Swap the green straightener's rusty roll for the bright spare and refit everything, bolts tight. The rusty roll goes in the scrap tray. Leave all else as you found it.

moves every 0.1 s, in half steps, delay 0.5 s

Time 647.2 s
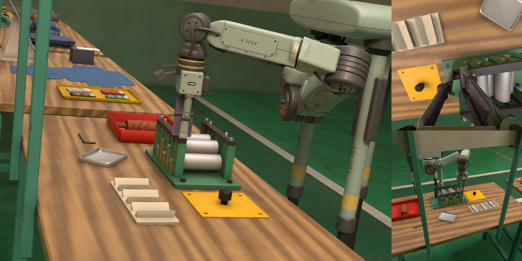C513 R506586631500600500463500593014e595537621

R500500500500376500500e500498500
R502500501500378500500e501494503
R499500502500378500500e498504499
R499500502500378500500e498494503
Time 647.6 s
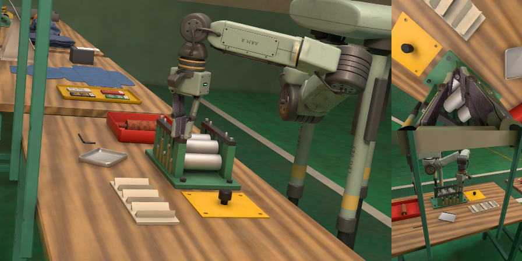C513 R506586631500600500405500531014e595537620

R499500502500384500500
R500500500500426500500
R500498500500472500500
hold
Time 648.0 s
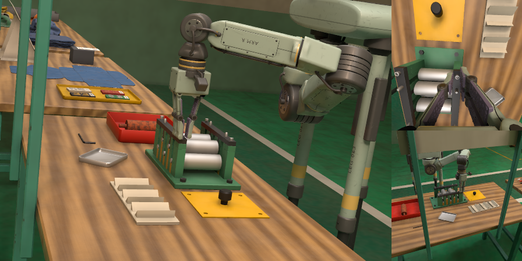C513 R506586631500600500416500446014e595537621

hold
R500500500500550500493
R500500500500598500500
R500502500500620500500e491552476
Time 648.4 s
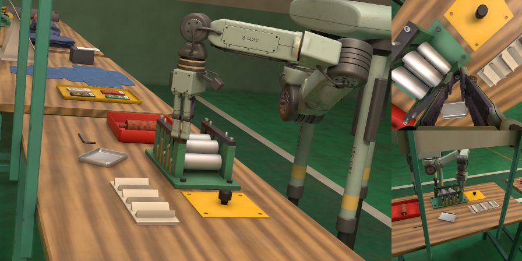C513 R506586631500600500458500409014e596533623

R500502500500620500500
R501502498500618500500
R499502497500620500500e493526491
R499502497500620500500e495512497
